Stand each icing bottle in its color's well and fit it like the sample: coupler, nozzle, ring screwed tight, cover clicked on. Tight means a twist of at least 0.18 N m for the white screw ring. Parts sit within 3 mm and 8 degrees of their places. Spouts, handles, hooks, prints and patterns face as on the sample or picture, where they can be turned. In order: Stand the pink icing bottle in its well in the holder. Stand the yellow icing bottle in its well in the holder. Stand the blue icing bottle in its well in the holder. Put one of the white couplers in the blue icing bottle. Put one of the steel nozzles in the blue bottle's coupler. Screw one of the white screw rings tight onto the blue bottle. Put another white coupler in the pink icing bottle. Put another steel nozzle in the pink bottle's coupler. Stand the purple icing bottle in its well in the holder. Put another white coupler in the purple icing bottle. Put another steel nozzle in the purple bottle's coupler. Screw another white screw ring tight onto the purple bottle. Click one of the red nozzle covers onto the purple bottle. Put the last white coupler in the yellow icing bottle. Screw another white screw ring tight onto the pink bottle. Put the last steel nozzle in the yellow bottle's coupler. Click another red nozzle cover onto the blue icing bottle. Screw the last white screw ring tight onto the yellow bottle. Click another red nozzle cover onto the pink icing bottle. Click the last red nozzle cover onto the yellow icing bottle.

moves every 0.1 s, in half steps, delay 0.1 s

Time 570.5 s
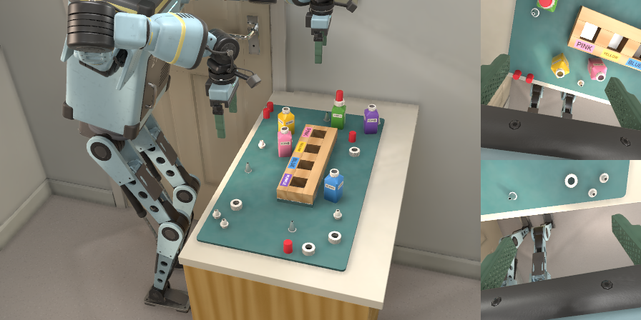C537 R475701553500600500477500403110e411615522 L544694634500600500478500402110e503664694

hold
B500499500
B500496500
B500493500
B501489499
B501485499
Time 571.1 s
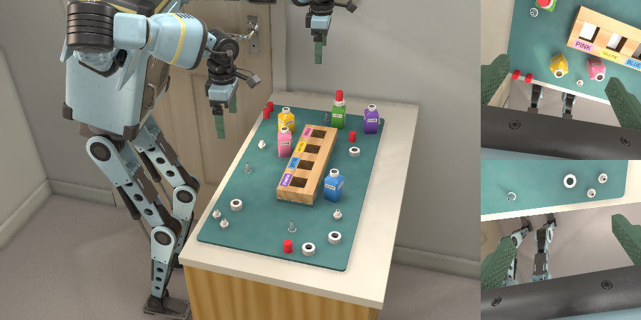C537 R475701551500600500477500403110e411615520 L543694633500600499478499402110e503664693

B501481499
B501478499
B502475498
B502473498
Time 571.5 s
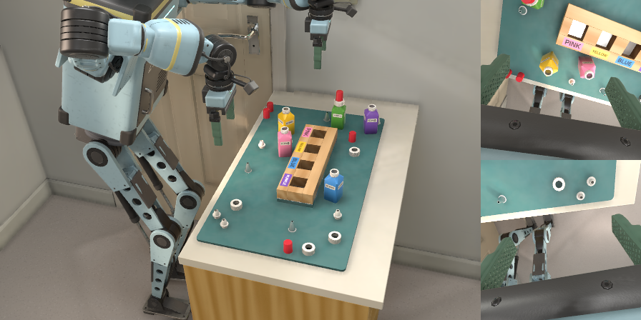C537 R473701543500600500477500403110e409615512 L542694625500600499478499402110e501664685

B502470498
B502468498
B502466498
B502464498
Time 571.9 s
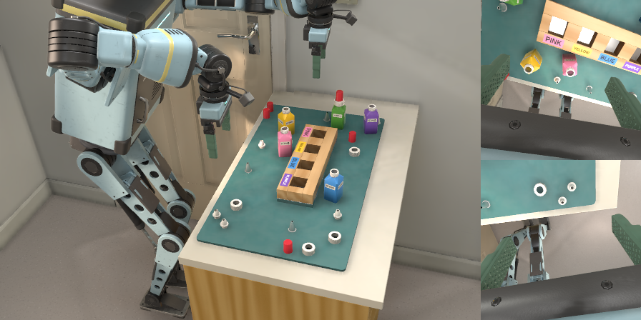C537 R470701530500600500476500403110e406615499 L540694611500600500477499403110e500664672

B502463498
B502463497
B502462497
B502462498
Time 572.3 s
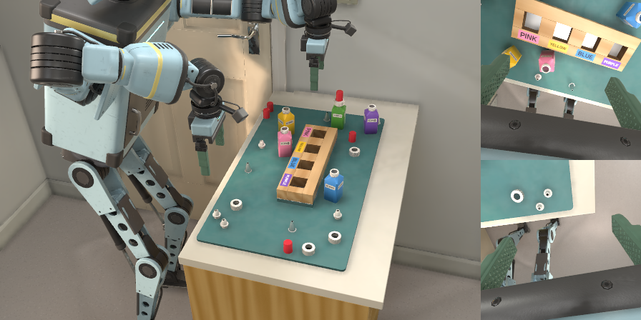C537 R467701514500600500475500403110e402615484 L537694594500600500477500403110e497664655

B503461498
B503462498
B502463497
B502465498
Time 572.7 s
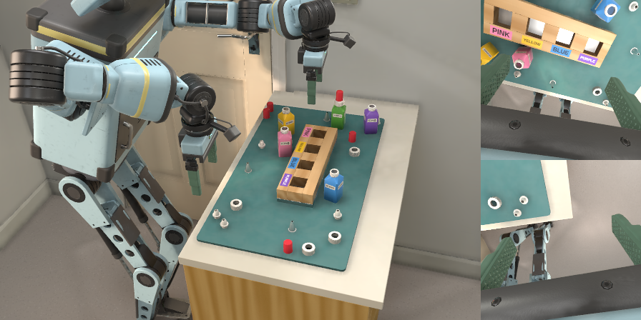C537 R463701496500600500475500403110e399615467 L534694576500600500476500403110e494664637

B502466498
B502468498
B502470498
B502473498
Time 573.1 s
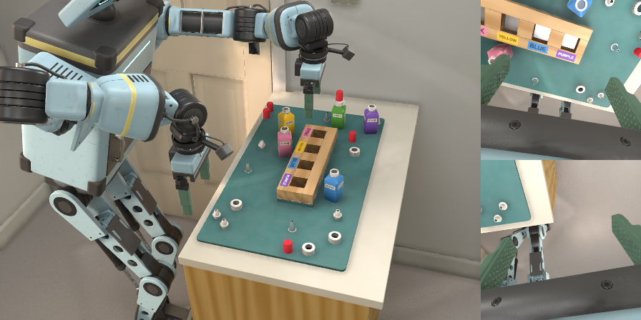C537 R459701481500600500474500403110e395615452 L531694561500600500475500403110e492664622

B501475498
B501479499
B501482499
B501485499
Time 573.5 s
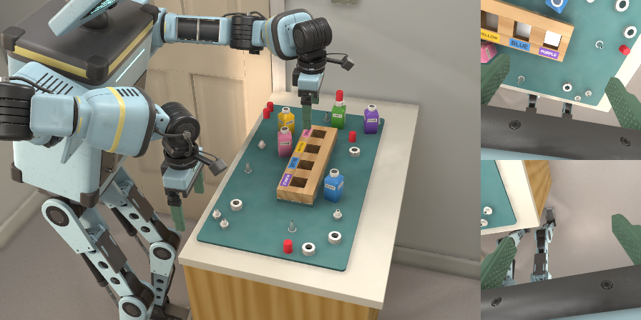C537 R457701470500600500473500404110e392615441 L528694549500600500475500403110e490664611

B501489499
B500493500
B500496500
hold
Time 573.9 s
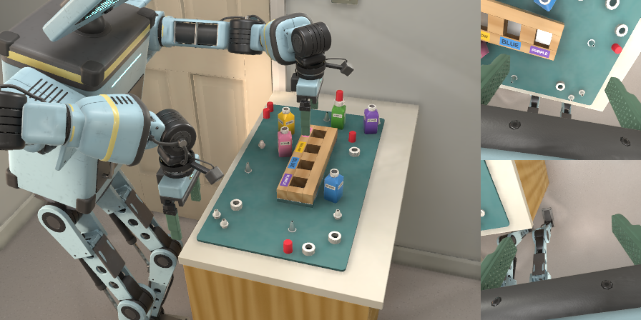C537 R456701465500600500473500404110e391615436 L527694543500600500475500403110e489664606

hold
hold
R500508500 L500510500e501516496
R500524500501500503500e507524494 L500528500501500503500e507546492
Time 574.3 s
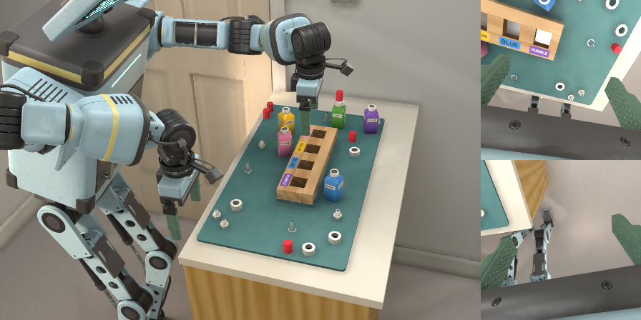C537 R456701465500600500473500404110e391615436 L527694543500600500475500403110e489664605

R500542500e509546488 L501548498e514572491
R501552498e508556486 L503556499501500503500e520574499
R501552498500500500500e504554489 L501550498e520556510
R499546502e502552490 L497542501e521546512
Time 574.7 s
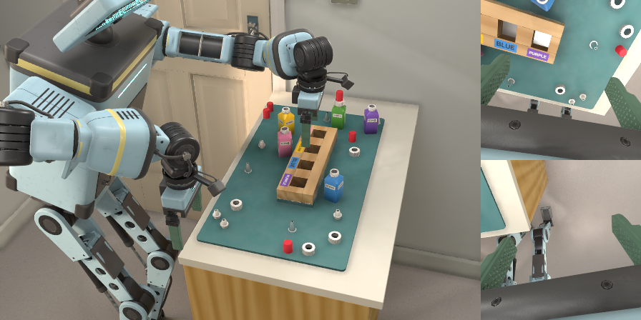C537 R456709464498600500473500404110e393623434 L527704543498600500475500403110e491677604

R499540502e499552491 L499538502e517544511
R500536500e497550492 L500534500499500497500e516540508
R500536500499500497500e496546494 L501532498e514538508
R500534500e495544496 L500532500e513536505
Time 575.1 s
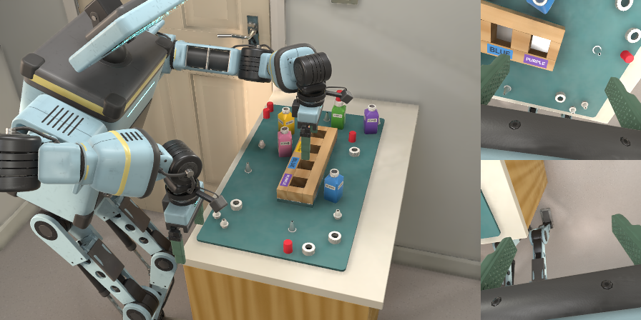C537 R455719465498600501473500404110e393635432 L527713543499600500475500403110e495687606

R500528500e493542495 L499526502e511534504
R500518500e493534497 L499514502501500498500e508526501
R500506500e494514500 L500502500e504510501
hold
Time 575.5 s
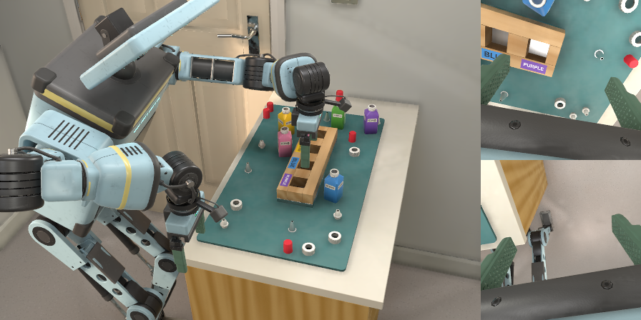C537 R455725465499600500473500404110e391644431 L527719544499600500475500403110e498694607

R500500500499500497500
L500504500
R500502500500500500500
L499502504
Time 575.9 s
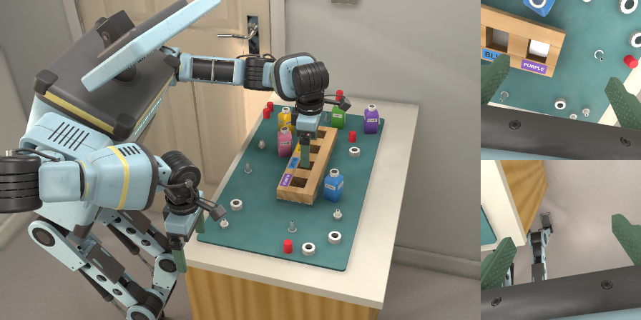C537 R455725465500600500473500404110e391644431 L527718543500600500475500403110e498694607

L497504518498496499500e504498527
L494508538498492499500e508496550
R500500500 L489510562500490500500e508490578
L485514578500492500500e505484597
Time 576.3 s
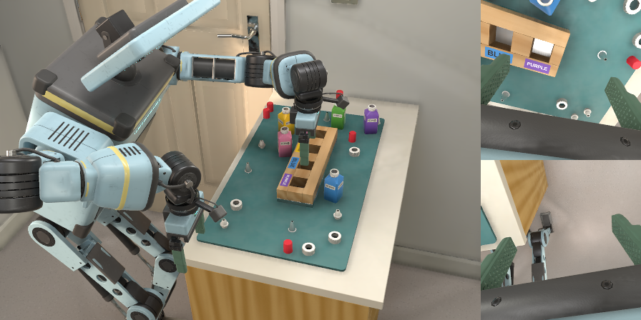C537 R455725465500600500473500404110e391644431 L526719547500600499477499403110e499694613

L483514588500492500500e498478609
L481514592499492502500e491472606
L481514593501492503500e481466609
L481514593501492503460e475476602
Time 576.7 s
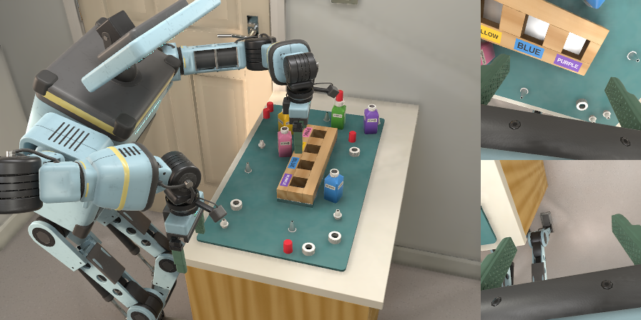C537 R455725465500600500473500404110e391644431 L522722566501600499484499401110e498689635

L481518592499490502460e471498592
Re502498501 L484516590500490500460e466508586
L484518590500492500464e463512582
L481524587502492501500e458514580
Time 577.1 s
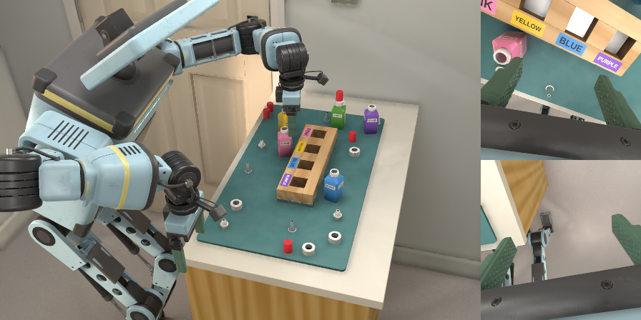C537 R455725465500600500473500404110e391643431 L518725586501600499490499400076e492687657

L483528577500492500500
L488538564500492500500
L494540538501492503500
L498530516502492501500
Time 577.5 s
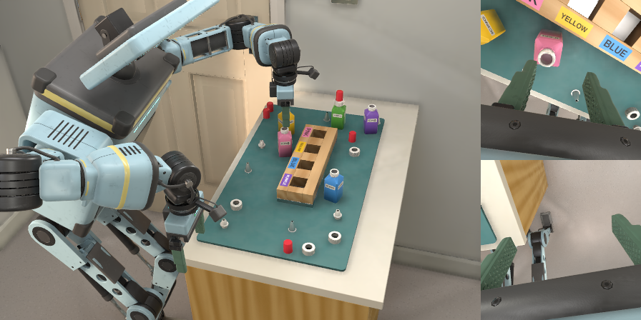C537 R455725465500600500473500404110e391643431 L515732603501600499497499400054e483690672

L499516504
hold
L500500500
hold
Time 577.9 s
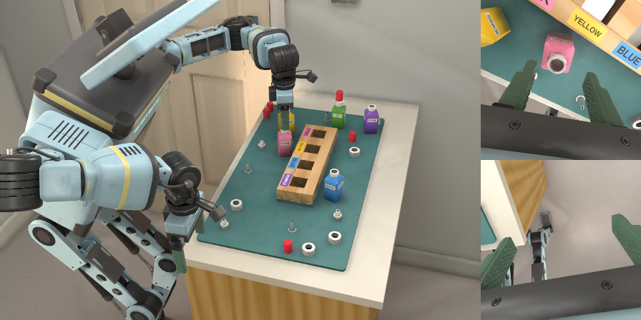C537 R455725465500600500473500404110e391643431 L514736605500600500500500400054e481692674

L500506500
L500520504499496502500
L499536508
L500552506500496500500
L499558502
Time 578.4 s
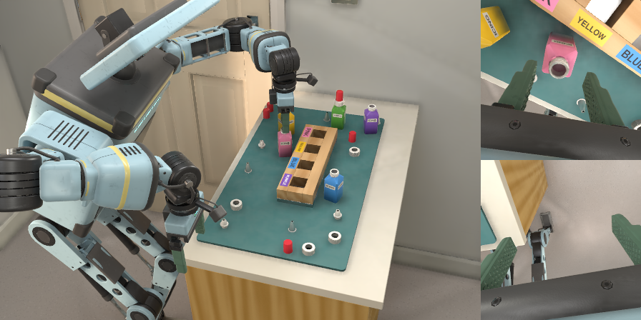C537 R455725465500600500473500404110e391643431 L514740606499600500502500400054e481694675

L500554500
L500542500
L501528498
L501514498
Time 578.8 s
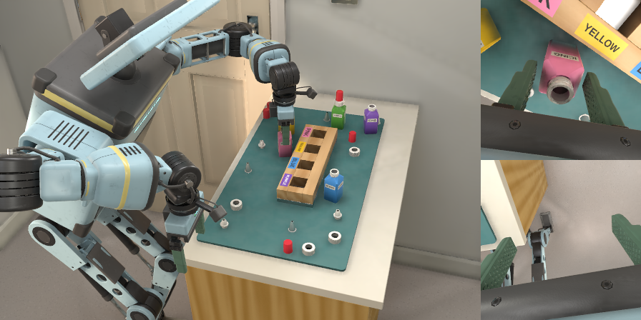C537 R455725465500600500473500404110e391643431 L514751606500600500503500400054e480698675

L500506500
hold
hold
L500498500500500500485
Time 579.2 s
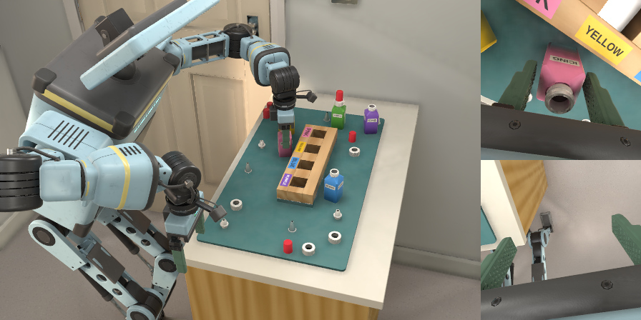C537 R455725465500600500473500404110e391643431 L514753606500600500503500400054e480699675

hold
L500500500
hold
L500496500
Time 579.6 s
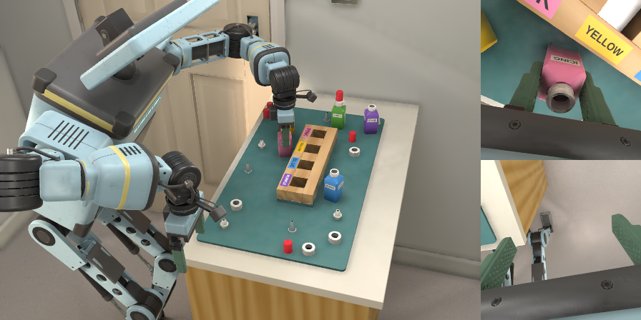C537 R455725465500600500473500404110e391643431 L514753606500600500503500400041e480699675

L500478500
L500452500500504500500e504476501
L500424500500510500500e506466500
L504406501500516500500e504464500
